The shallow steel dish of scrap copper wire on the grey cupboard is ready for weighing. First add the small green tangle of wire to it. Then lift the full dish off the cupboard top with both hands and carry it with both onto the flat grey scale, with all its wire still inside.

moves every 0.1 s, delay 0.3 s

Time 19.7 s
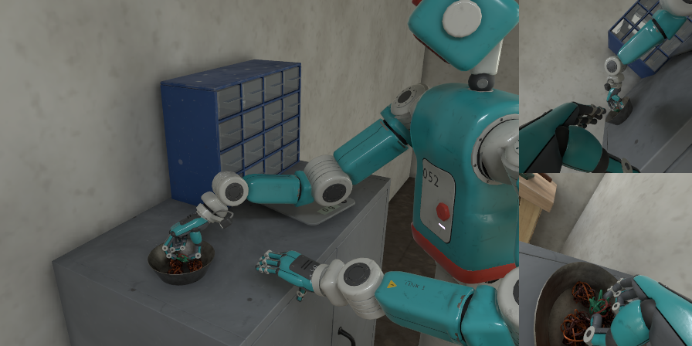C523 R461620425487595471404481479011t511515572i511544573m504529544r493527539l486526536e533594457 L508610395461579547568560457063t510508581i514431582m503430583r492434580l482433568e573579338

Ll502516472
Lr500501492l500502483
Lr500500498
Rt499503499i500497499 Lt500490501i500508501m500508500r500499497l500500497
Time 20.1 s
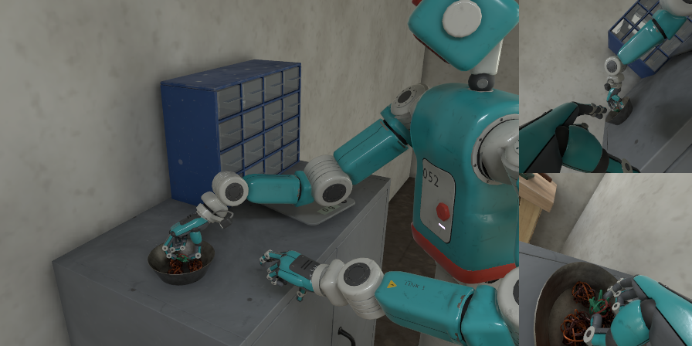C523 R461620425487595471404481479011t511515572i511544573m504529544r493527539l486526536e533594457 L508610395461579547568560457063t510508581i516431582m504430583r493474548l486475546e573579338

R502499500t500501500i500499500 L501499501t500486501i500514501m500512500
R502498500t500499500i500502500 L500499501t500487500i500513500m500512500
R502496501t500496500i500504500 L499499502499500500500t500490500i500510500m500512500
R502494501t499493500i499508500 L498500503498500501500t500495500i499501500m500504500
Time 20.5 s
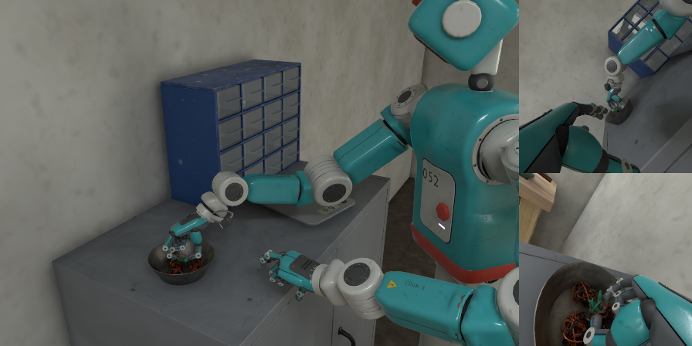C523 R461620425487595471404481479012t510515572i511544573m504529544r493527539l486526536e533594457 L508609395461579547568560457053t510500582i516438583m504437583r493473544l486474540e573579338

R502489502i499508499m500500502r500499502l500500501 L494499504497501501500t500496500i500501500
R502485503500499501500t500497500m500500504l500499502 L490499505496502502500t500492499i500504499m500503499
R502484505501496502500r500499502 L487499507496502502500t501479495i499511498m500510498r500500498l501499499
R503485507503493503500t501501500m500500503 L486500508495502502500t500499500i500501500m500502500r501500500l501500500
